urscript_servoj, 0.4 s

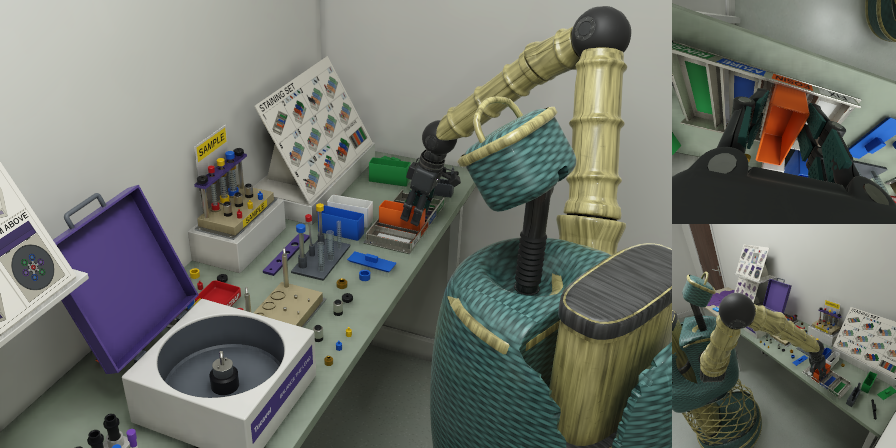R joints 161 27 -2 120 -32 -31 -10, 655 -353 862, 22 11 -97, -40 92 1, 51. Torso joints 432. Base. Camera -598 977 1922, 66 -55 -52, -65 -76 -2
servoj([2.8133, 0.4692, -0.0315, 2.0906, -0.5624, -0.5360, -0.1824])
rq_move(140)
set_torso([0.432])
set_base([0.000, 0.000, 0.0000])

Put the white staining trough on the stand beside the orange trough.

servoj([2.8545, 0.4642, -0.0025, 2.0528, -0.5306, -0.6185, -0.1939])
set_base([0.000, 0.000, -0.0002])
